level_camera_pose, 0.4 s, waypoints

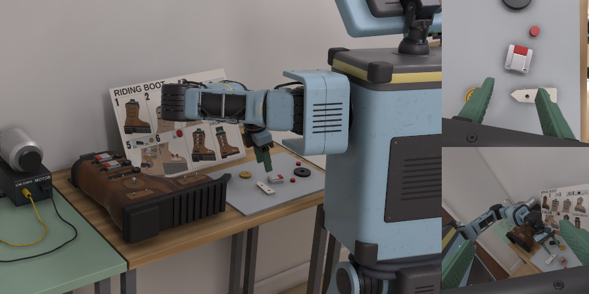R 578 493 1897, -99 7 -15, -11 35 93, 110. L 174 902 1841, 26 96 8, 34 -1 -94, 54. Base. Camera 978, 2 42 91, 100 -5 0
R644623724401507485489535593110 L543725710526596508534499406054 B500500500

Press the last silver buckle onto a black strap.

L551729712526596509533500406054
